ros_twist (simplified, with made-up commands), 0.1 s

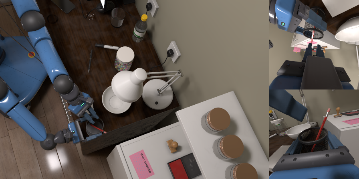R 744 -223 73, 71 70 -5, 70 -71 0, 81. L 723 -213 153, 70 -19 -68, 26 96 0, 18. Camera 820 -470 1384, 1 35 -94, 91 39 16

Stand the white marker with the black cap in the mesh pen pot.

right_twist: {linear: {x: 0.000, y: 0.000, z: 0.000}, angular: {x: 0.00, y: 0.00, z: 0.00}}
right_gripper: {position: 0.075}
left_twist: {linear: {x: -0.117, y: 0.188, z: 0.040}, angular: {x: -0.01, y: 0.01, z: 0.16}}
left_gripper: {position: 0.046}
